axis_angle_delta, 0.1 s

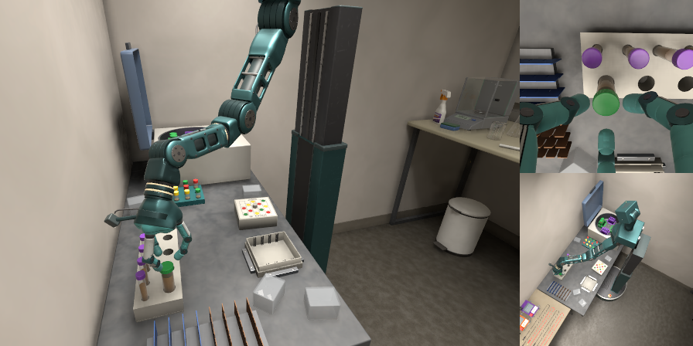R 515 335 146, 0 0 -100, -57 -82 0, 40, tips 0 -28 152, 24 14 152, -24 14 152. Base. Camera 526 893 610, -37 -83 -42, -92 40 3

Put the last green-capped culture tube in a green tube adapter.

position: 0.0 0.0 -1.4; gripper: 4.0; thumb: 0.0 0.0 0.0; index: 0.0 0.0 0.0; middle: 0.1 0.0 0.0
base: 0.0 0.0 0.0
